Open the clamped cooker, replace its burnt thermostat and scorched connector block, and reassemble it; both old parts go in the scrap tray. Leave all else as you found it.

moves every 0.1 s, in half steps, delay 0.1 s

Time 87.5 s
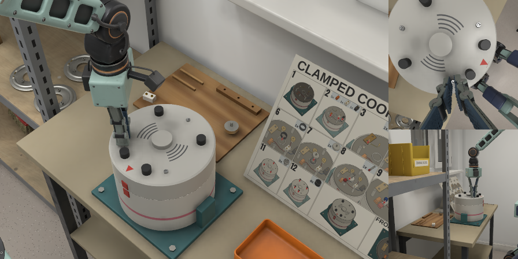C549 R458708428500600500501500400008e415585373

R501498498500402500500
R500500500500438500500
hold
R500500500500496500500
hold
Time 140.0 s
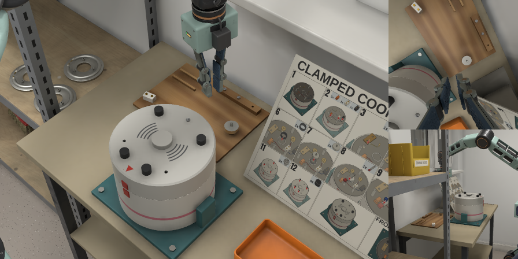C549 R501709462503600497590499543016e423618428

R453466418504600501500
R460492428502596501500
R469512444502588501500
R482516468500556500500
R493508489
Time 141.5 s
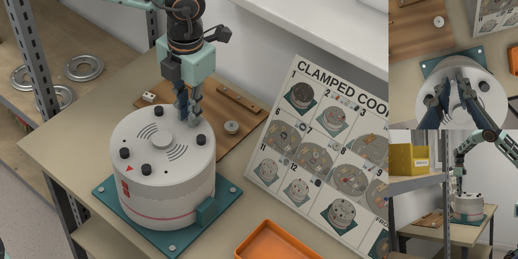C549 R490708441500600500572500431015e408611427

hold
hold
hold
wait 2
R503502499500454500500e505492493
R503500499500408500500
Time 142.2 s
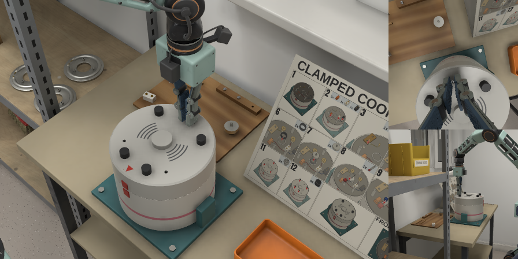C549 R490708441500600500572500431008e408612427

R503500499500392500500
R503500499500394500500
R503500499500392500500
R503500499500390500500
R503500499500394500500e516482472
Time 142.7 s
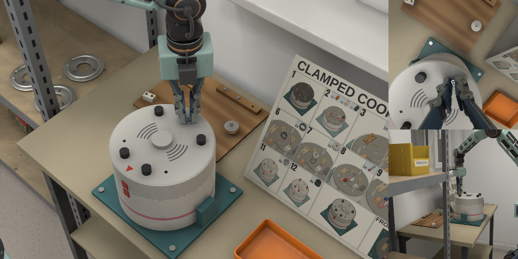C549 R490708441500600500598500519008e412605419

R503500499500394500500
R503500499500394500500
R503500499500392500500
R503500499500392500500
R503500499500392500500
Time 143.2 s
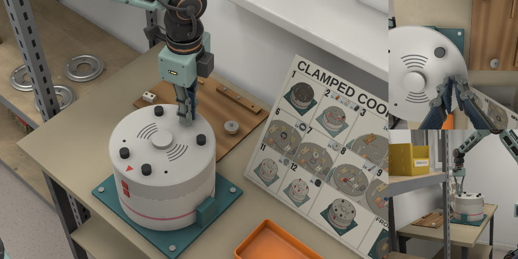C549 R490708441500600500536500593008e417600411

R503500499500392500500e516492478
R503500499500392500500
R503500499500394500500
R503500499500394500500
R503500499500392500500
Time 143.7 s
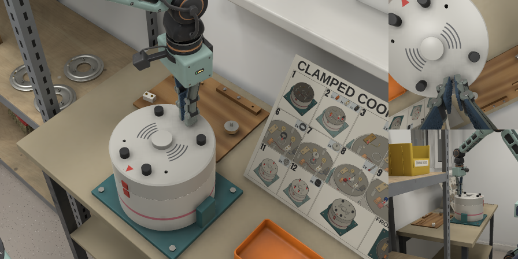C549 R489708441500600500438500579008e421597404

R503500499500392500500
R503500499500392500500
R503500499498394499500e511498487
R503500499500394500500
R503500499500392500500
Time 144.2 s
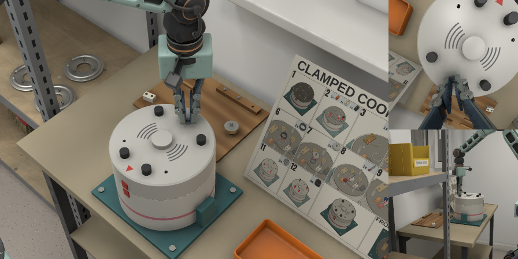C549 R489708441500600500401500488008e426596398

R503500499500392500500
R503500499501392498500
R503500499501392498500
R503500499500402500500
R503500499500440500500
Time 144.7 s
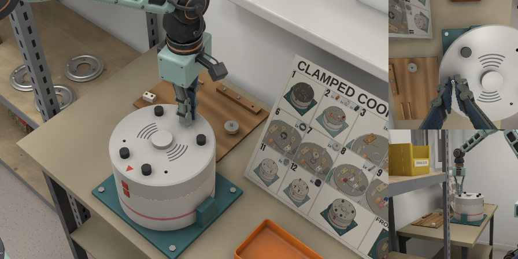C549 R489708441500600500459500409008e430595393

R503500499500478500500
hold
hold
R503500499500546500510e489500513
R503500499500592500507
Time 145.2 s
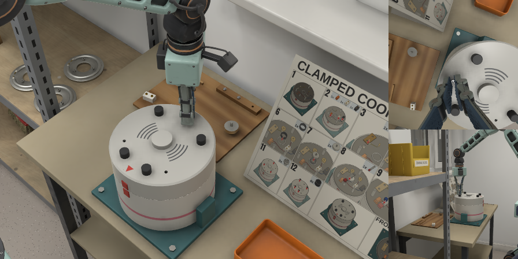C549 R489708441499600500486500401008e431595392

R502500501498606499500
R497500501498608499500
R497500501500608500500
R498500499500606500500
R500502500500606500500
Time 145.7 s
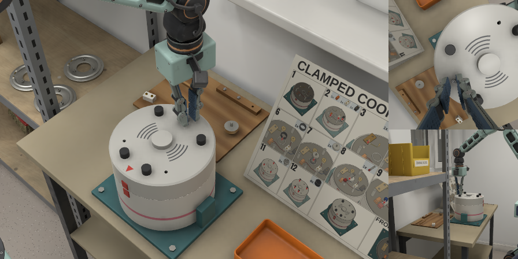C549 R490708441500600500411500454015e427596397

R500500500500606500500
R500500500500606500500e481504523
R500500500500606500500
R500500500500606500500
R501500498500606500500
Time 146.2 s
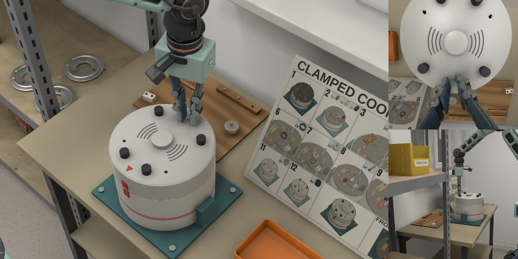C549 R490708441500600500414500551015e423597402

R500500500500604500500
R500500500500608500500e482510528
R500500500500608500500
R499500502500606500500
R500500500500606500500
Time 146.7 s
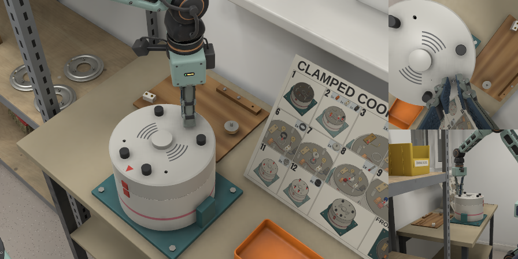C549 R490708441500600500498500600015e418599408

R500502500500604500500
R500502500500604500500e480518531
R500502500500604500500
R500502500500608500500
R500502500500606500500
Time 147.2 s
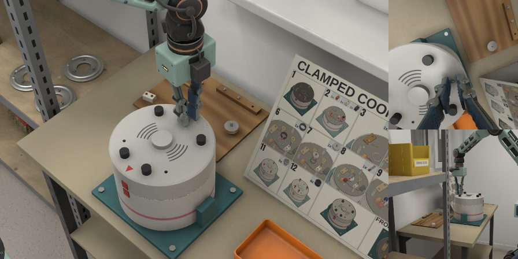C549 R490708441500600500584500555015e414603416

R500502500500604500500
R500502500500590500485
R500502500500516500500
R500502500500440500500e507492487
R503500499500404500500
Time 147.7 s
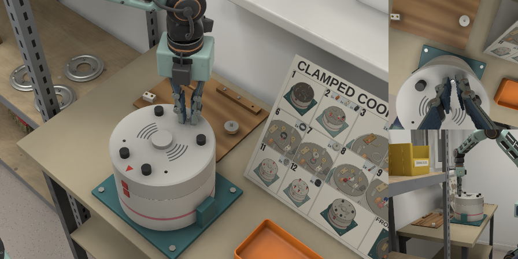C549 R490708441500600500599500486008e411607421

R502500501500398500500
R500500500500398500500
R500500500500398500500
R501500498500398500500
R503500499500400500500
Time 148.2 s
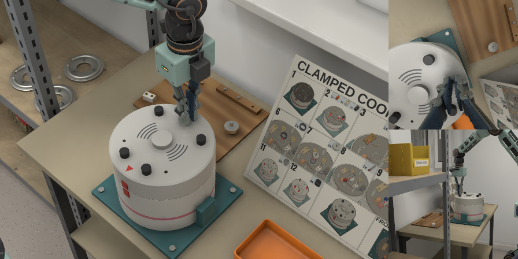C549 R490708441500600500569500572007e415602414

R501500498500398500500
R500500500500398500500e516490480
R500500500500396500500
R500500500500396500500
R501500498499398502500
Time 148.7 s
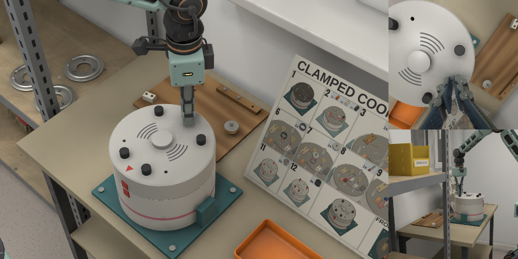C549 R490708441501600500480500598007e419598407

R501500498499398502500
R500500500500400500500
R500500500500400500500
R500500500500396500500e511496487
R501500498500398500500
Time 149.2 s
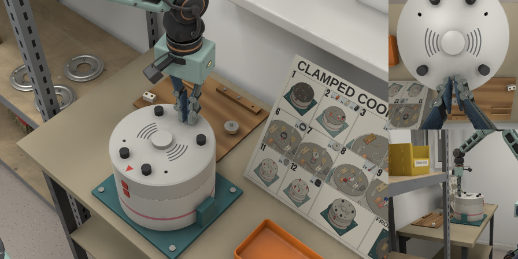C549 R489708441500600500408500539007e424596401

R500500500500398500500
R500500500500400500500
R500500500500400500500
R500500500500398500500
R500500500500396500500
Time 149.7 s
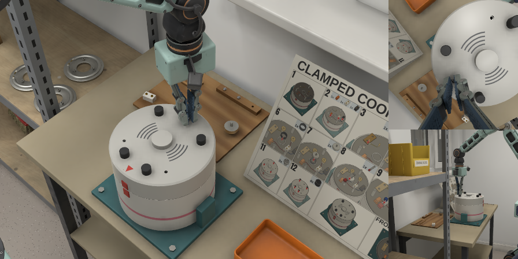C549 R489708441500600500416500446007e427595396

R502500501500400500500
R500500500500400500500
R500500500500398500500e508500488
R500500500500398500500
R500500500500406500500
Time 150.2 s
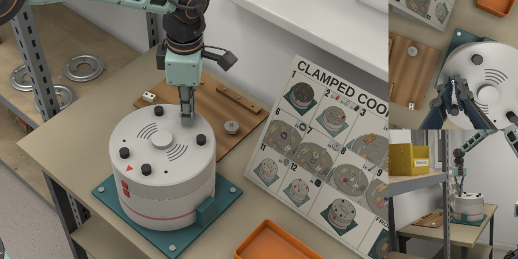C549 R489708441500600500498500400007e431595392

R502500501500442500500
hold
hold
hold
R500500500500546500510
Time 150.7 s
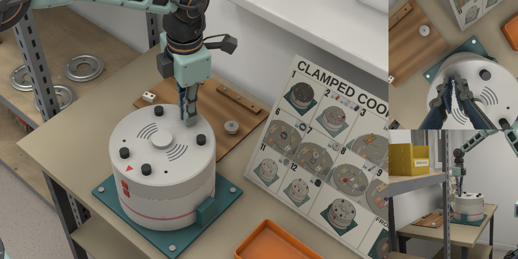C549 R489708441500600500542500409007e433595390

R500500500500592500507
R500500500500610500500
R500502500500608500500
R500500500500610500500
R500500500500608500500e482502521
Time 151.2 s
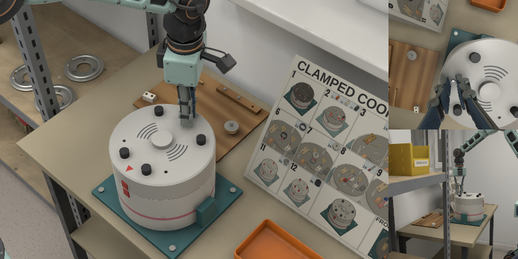C549 R490708441500600500468500405015e430595393

R500500500500608500500
R500500500500610500500
R501500498500608500500
R500500500500610500500
R499500502500608500500
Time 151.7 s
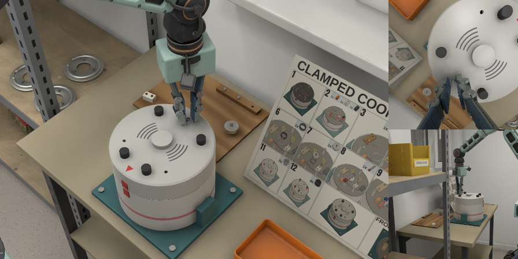C549 R490708441500600500402500479015e426596398

R500500500500610500500e482506526
R500500500500608500500
R500500500500608500500
R501500498500608500500
R500500500500610500500
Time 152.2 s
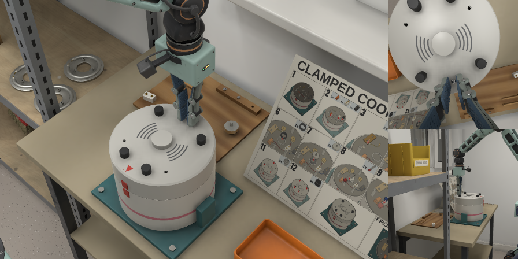C549 R490708441500600500432500573015e422597403

R500500500500610500500
R500500500500606500500e481512529
R500500500500608500500
R499500502500608500500
R500502500500610500500
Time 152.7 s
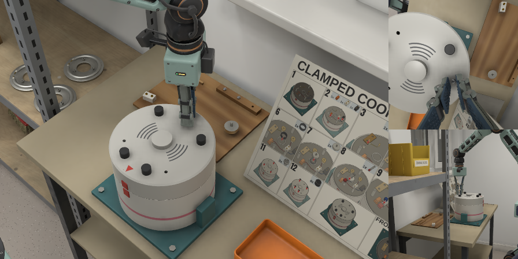C549 R490708441500600500528500596015e417600410

R500502500500608500500
R500500500500610500500e480520533
R501500498500606500500
R500502500500608500500
R500502500500596500485
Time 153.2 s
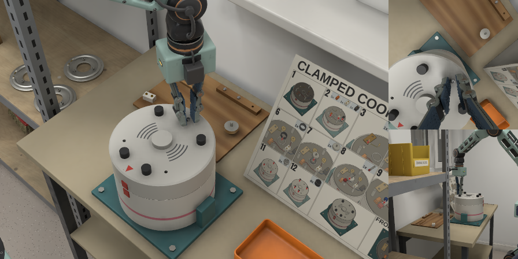C549 R490708441500600500597500524015e412604418

R500502500500518500500
R500502500500440500500
R501500498500404500500
R501500498500398500500e515484476
R503500499500400500500
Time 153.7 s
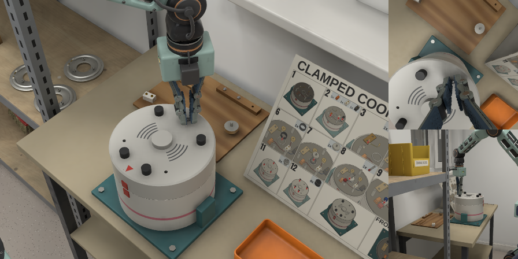C549 R490708441500600500596500527008e413604418

R503500499500396500500
R503500499500400500500
R503500499500398500500
R503500499500398500500
R503500499500398500500
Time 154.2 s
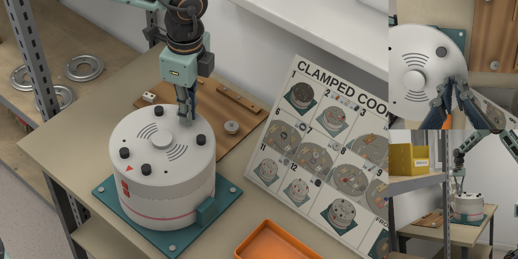C549 R489708441500600500532500595008e417600410

R503500499500400500500
R502500501500400500500e510492482
R502500501500396500500
R502500501500400500500
R502500501500400500500
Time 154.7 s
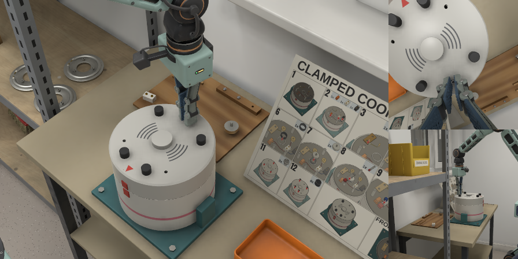C549 R489708441500600500439500579008e421597404

R502500501500398500500
R502500501500400500500
R502500501500400500500
R500500500500400500500
R500500500500400500500e509498486
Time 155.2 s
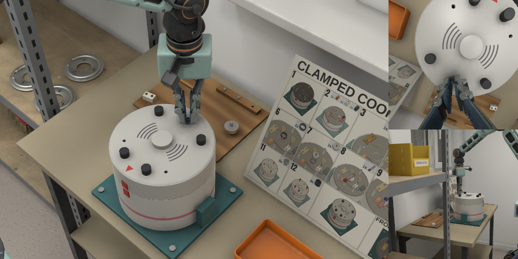C549 R489708441500600500400500495008e426596399

R500500500500398500500
R500500500500400500500
R500500500500396500500
R500500500500398500500
R500500500499398502500
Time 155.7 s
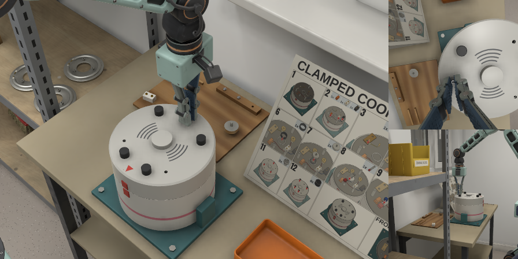C549 R489708441500600500447500415008e429595394

R500500500499396502500
R500500500500396500500e510500489
R500500500500406500500
R500500500500442500500
hold
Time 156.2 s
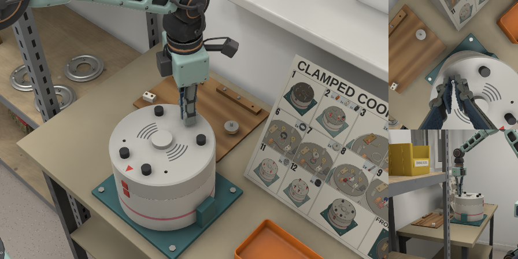C549 R489708441500600500539500408008e432595390

hold
hold
R500500500500546500510
R500500500500592500507
R500500500500610500500
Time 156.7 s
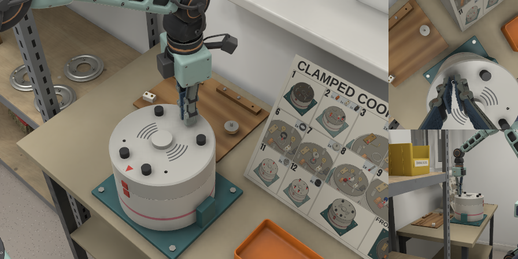C549 R489708441500600500535500406008e432595390

R500500500500610500500
R500500500500610500500
R500500500500608500500e482500521
R500500500500608500500
R500500500500608500500
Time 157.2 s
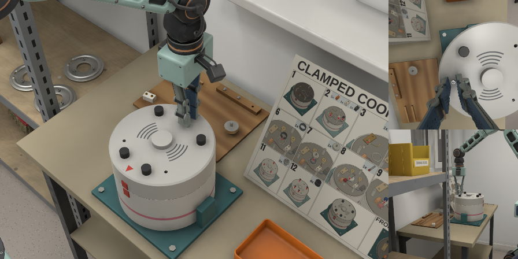C549 R490708441500600500435500424015e428595395

R501500498500610500500
R500500500500610500500
R499500502500608500500
R500500500500610500500
R500500500500610500500e481508525
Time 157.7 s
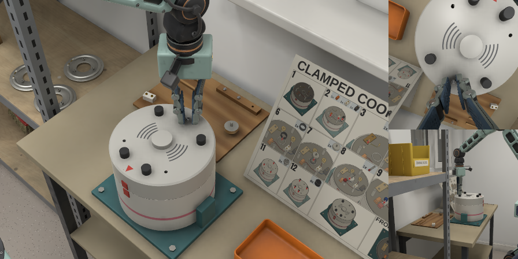C549 R490708441500600500401500517015e425596399

R500500500500608500500
R499500502500610500500
R500500500500610500500
R500500500500608500500
R501500498500608500500
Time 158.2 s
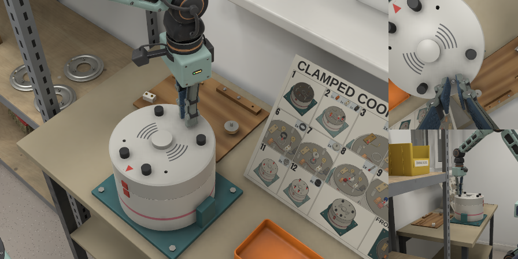C549 R490708441500600500466500594015e420598406

R501500498500608500500e481514529
R500500500500608500500
R499502502500608500500
R500500500500610500500
R501500498500612500500
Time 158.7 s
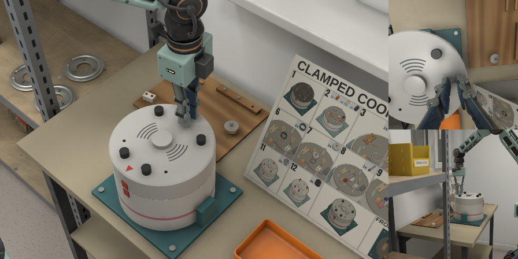C549 R490708441500600500563500577015e415601413

R500500500500610500500e481522536
R500502500500610500500
R500502500500594500485
R501500498500522500500
R500500500500440500500
